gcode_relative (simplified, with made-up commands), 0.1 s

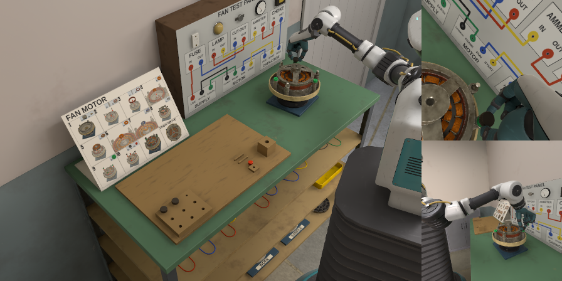R 495 -614 156, 0 0 -100, 100 -3 0, 7, tips 14 33 124, 16 65 125, 6 44 73, -10 40 65, -21 39 58. Base. Camera 94 905 1098, 36 -65 -67, -89 -45 -4

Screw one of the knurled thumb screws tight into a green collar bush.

G91 G1 X-0.2 Y0.7 Z-0.2 A0.0 B0.0 C-8.4 S0.0
M100 (thumb) -0.9 -5.7 4.5
M100 (index) -1.4 5.2 3.9
M100 (middle) 0.0 0.0 -1.2
M100 (ring) 0.0 0.0 -1.2
M100 (little) 0.1 1.0 -1.2
